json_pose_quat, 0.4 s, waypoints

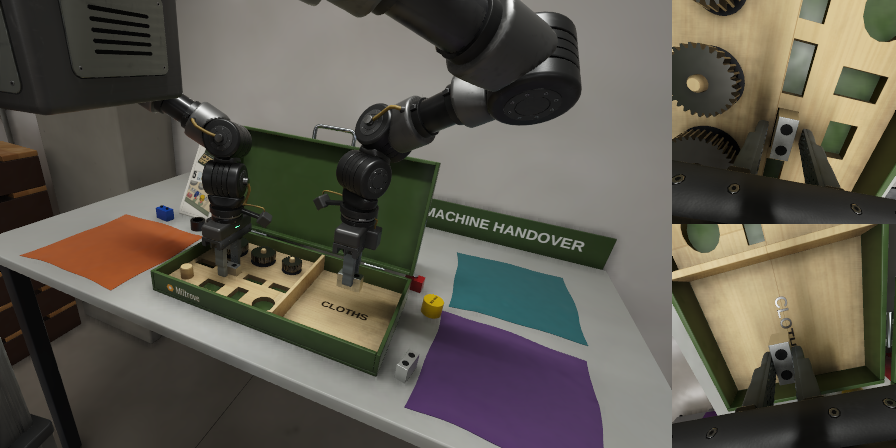R 334 -376 101, 0 0 -100, 99 -17 0, 19. L 375 -93 34, 0 0 -100, -99 17 0, 36. Base. Camera -266 -445 491, 89 16 -42, 22 -97 10
{"right": {"position": [0.334, -0.376, 0.101], "rotation": [0.002, 0.764, 0.645, -0.001], "gripper": 0.019}, "left": {"position": [0.375, -0.093, 0.034], "rotation": [0.001, 0.646, -0.763, 0.002], "gripper": 0.036}, "base": [0.000, 0.000, 0.000]}

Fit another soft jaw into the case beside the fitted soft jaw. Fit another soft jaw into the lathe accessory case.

{"right": {"gripper": 0.013}, "left": {"position": [0.377, -0.086, 0.075]}}
